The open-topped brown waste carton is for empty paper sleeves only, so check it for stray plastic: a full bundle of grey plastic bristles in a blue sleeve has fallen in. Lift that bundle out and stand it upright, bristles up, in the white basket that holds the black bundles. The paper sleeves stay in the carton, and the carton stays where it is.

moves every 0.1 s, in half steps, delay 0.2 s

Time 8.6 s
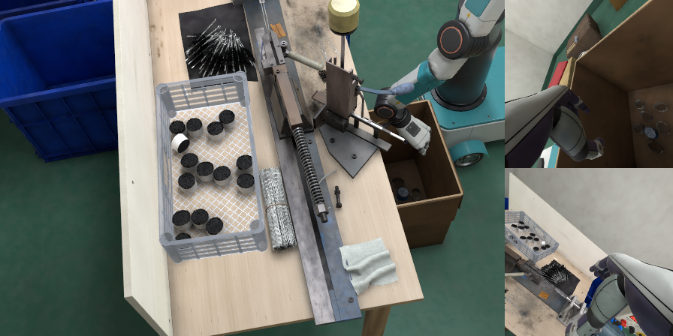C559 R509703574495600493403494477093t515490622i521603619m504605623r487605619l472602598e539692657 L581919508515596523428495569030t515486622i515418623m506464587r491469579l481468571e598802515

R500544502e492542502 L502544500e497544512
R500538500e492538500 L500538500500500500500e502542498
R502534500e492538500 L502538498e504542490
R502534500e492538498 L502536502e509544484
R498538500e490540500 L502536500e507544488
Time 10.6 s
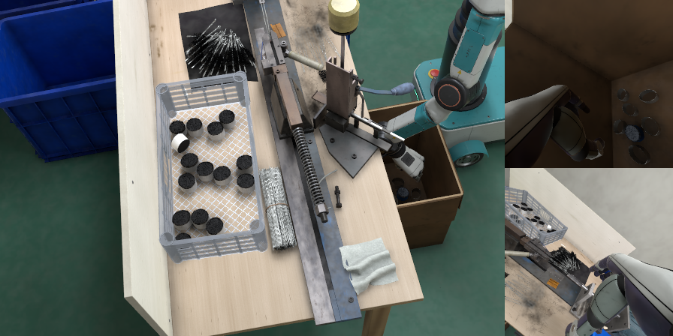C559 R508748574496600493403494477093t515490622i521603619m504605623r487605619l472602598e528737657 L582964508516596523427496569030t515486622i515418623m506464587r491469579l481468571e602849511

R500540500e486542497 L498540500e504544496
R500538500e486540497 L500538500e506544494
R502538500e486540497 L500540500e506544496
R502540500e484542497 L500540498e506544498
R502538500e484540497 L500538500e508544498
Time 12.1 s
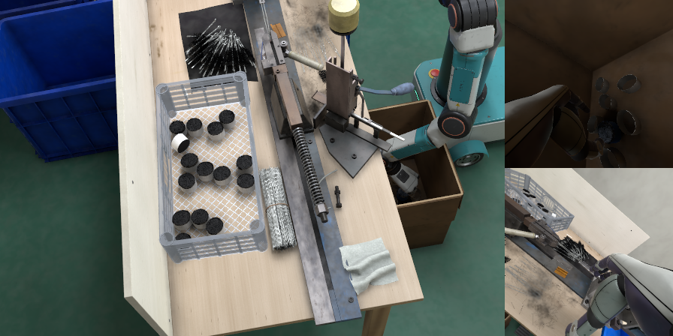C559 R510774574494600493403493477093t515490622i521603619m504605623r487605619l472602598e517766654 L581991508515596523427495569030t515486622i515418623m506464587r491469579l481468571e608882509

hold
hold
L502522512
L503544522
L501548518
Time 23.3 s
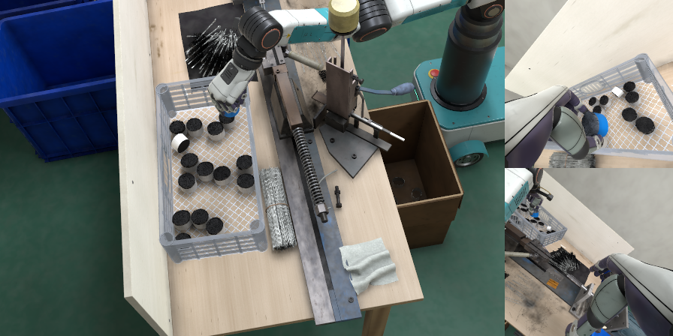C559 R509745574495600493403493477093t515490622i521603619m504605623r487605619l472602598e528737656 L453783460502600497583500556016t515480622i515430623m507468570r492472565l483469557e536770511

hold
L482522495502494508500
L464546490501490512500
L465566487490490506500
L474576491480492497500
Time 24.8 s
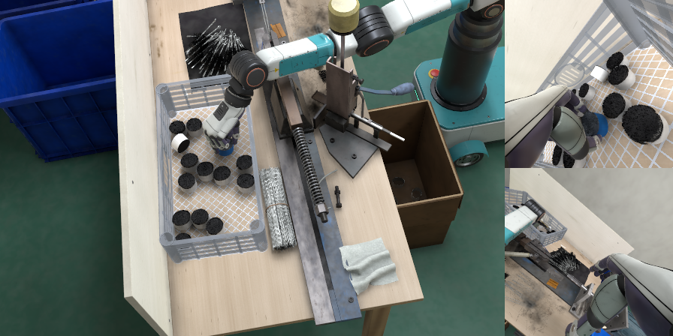C559 R509745574495600493403493477093t515490622i521603619m504605623r487605619l472602598e528737656 L445817456507597479585505552016t515480622i515430623m507468570r492472565l483469557e538782509

hold
R502498500 L500500500t502476493i503524494r500500499
Lt501492499i501508499r499500500
Lt501500500i500499500r500501500
Lt501501500
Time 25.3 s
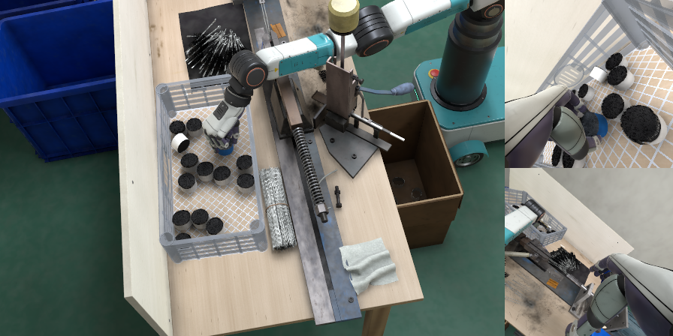C559 R509745574495600493403493477093t515490622i521603619m504605623r487605619l472602598e528737656 L445817456507597478586505552016t514480622i515430623m507468570r492471564l483469557e538782510

hold
Lt500501500i501500500
Lt500503500i500498500r500499500
Lt500506500i500493500m500500504r500500503l500500503
Lt500506500i499490500m500499507r499498506l500500504
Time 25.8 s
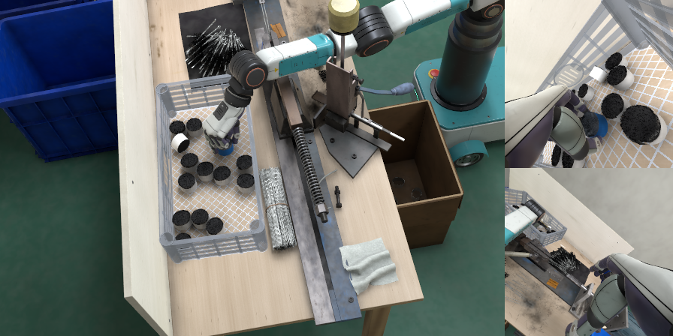C559 R509745574495600493403493477093t515490622i521603619m504605623r487605619l472602598e528737656 L445817456507597478586505552020t514482622i515427623m507468570r492472564l483469557e538782510

Lt501504500i500493500m500500509r499498507l500500509
Lt500501500m500497509r499499505l500501507
Lr500499503l500499507
L500496500t500499500m499497507r500499503l500499506
L500482500500496502500m499499503r500499503l500498505
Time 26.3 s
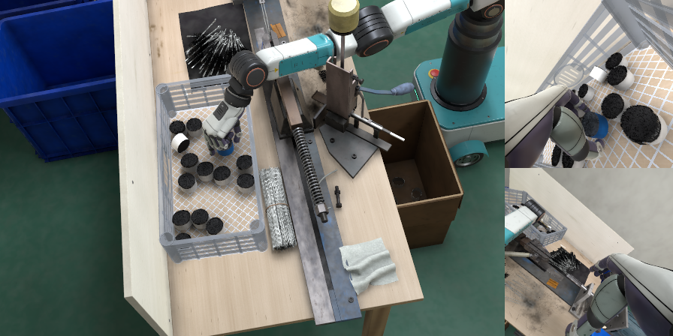C559 R509745574495600493403493477093t515490622i521603619m504605623r487605619l472602598e528737656 L445817456507597478585505552030t515488622i515418623m507466581r492470573l482469565e538782510

L500460500502492506500m500499503r500499503l500499502
L500436504506488512500m500499502r500500502l500499502
L502418504513484513500
R500500500 L506418504521488515500
L512422503525496513500
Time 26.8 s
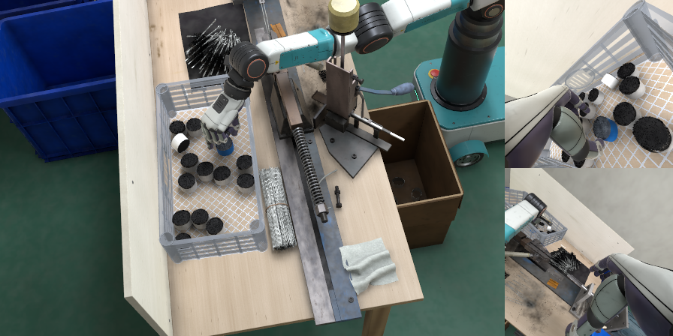C559 R510745574495600493403493477093t515490622i521603619m504605623r487605619l472602598e528737656 L445807456502598482581509558031t515487622i515418623m506464586r492469578l482468570e537780510

L526424507518506503500
R500498502 L541422512512512494500
L547428516506512490500
L549434514499508488500e495484514
R502500498 L547444512498504490500
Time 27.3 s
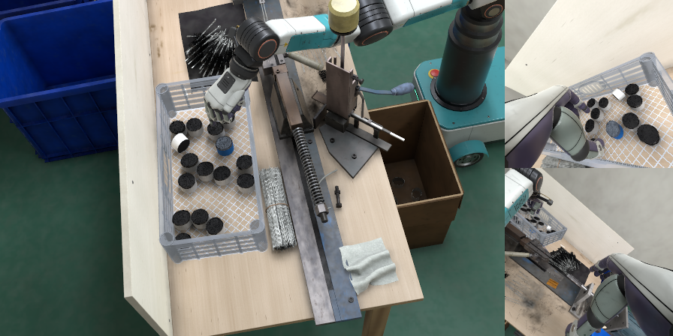C559 R509745574495600493403493477093t515490622i521603619m504605623r487605619l472602598e528737656 L451785459499600498582502557031t515487622i515418623m506464587r492469578l482468570e537772509

L539456512496502492500
R502498500 L522476507
hold
hold
hold
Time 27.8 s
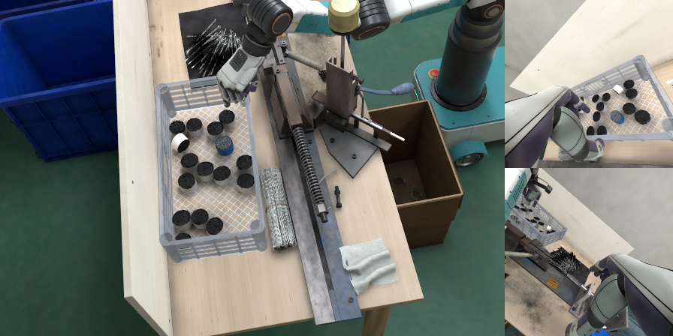C559 R509745574495600493403493477093t515490622i521603619m504605623r487605619l472602598e528737656 L460774462504600496584498555031t515487622i515418623m506464587r492469578l482468570e536771513

hold
hold
hold
L502496500
hold
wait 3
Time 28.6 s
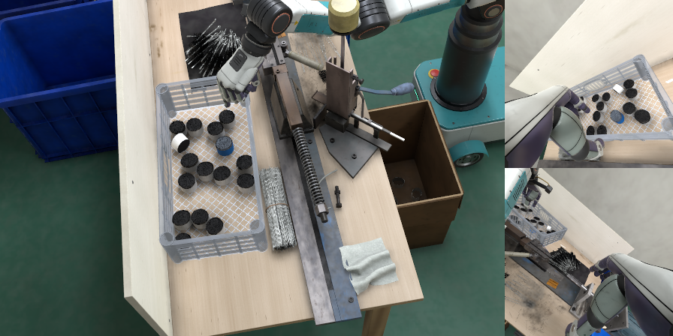C559 R509745574495600493403493477093t515490622i521603619m504605623r487605619l472602598e528737656 L460774462505600496583498555031t515487622i515418623m506464587r492469578l482468570e536771513

hold
hold
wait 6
L502498500
hold
R500500500 L500500498
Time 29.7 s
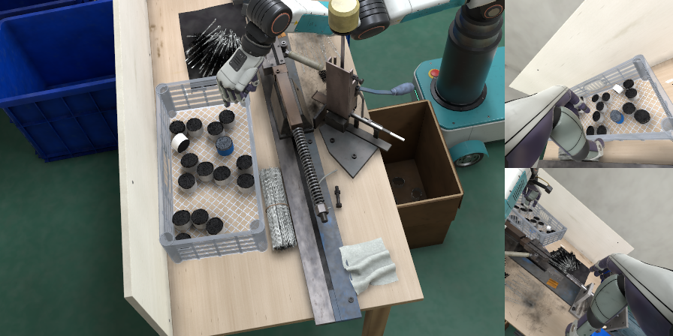C559 R509745574495600493403493477093t515490622i521603619m504605623r487605619l472602598e528737656 L460774462505600496584498555031t515487622i515418623m506464587r492469578l482468570e536771513

R500498498 L502500498
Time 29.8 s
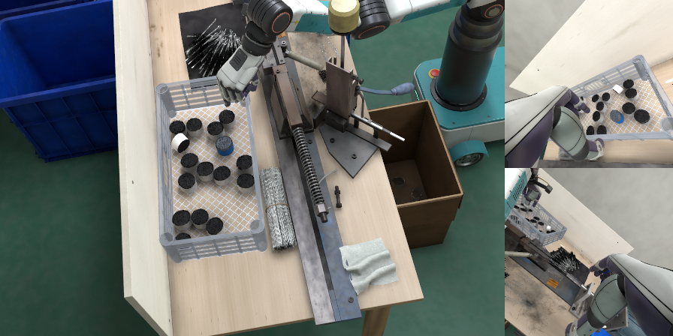C559 R510745574495600493403493477093t515490622i521603619m504605623r487605619l472602598e528737656 L460774462505600496584498555031t515487622i515418623m506464587r492469578l482468570e536771513

R500498498
hold
hold
R502500502 L500498502
hold
R502498502
hold
hold
hold
hold
hold
hold
hold
hold
hold
hold
hold
hold
hold
hold
hold
hold
hold
hold
hold
hold
hold
hold
hold
L502498500
hold
hold
hold
hold
hold
hold
hold
hold
hold
hold
hold
hold
hold
hold
hold
hold
hold
hold
hold
hold
hold
hold
hold
R502498500
L500498500
R500500498 L500500498
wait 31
L500498502
L498498504
hold
hold
L502500500
hold
R502498498
hold
hold
hold
hold
hold
hold
hold
hold
hold
hold
hold
hold
hold
hold
hold
hold
hold
hold
R502500500
L502496500
R500500500
R500500500
R502498500
L502498500
done
